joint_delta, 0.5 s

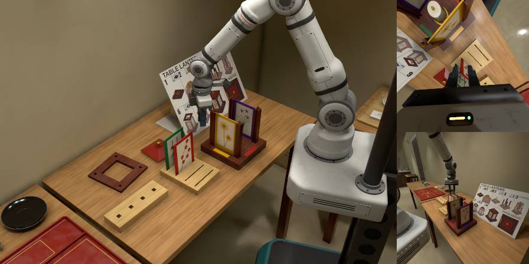R joints 2 24 119 3 38 -33, 508 -6 213, -2 3 -100, -49 87 4, 22. Torso joints 590. Base. Camera 150 1284 1193, 22 -76 -61, -96 -28 0

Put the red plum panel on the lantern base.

R440570399497545205500 B500500500
